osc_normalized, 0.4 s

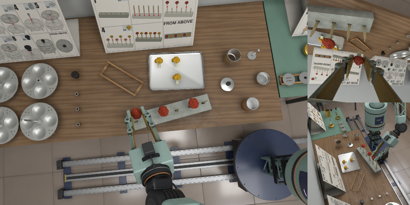R 846 -377 1018, 20 -77 -60, 98 18 9, 39. Base. Camera 788 -314 1807, -1 -13 -99, -99 10 0

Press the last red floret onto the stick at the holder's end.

[0.070, 0.120, -0.134, -0.075, 0.089, -0.025, 0.61, 0.000, 0.000, 0.000]
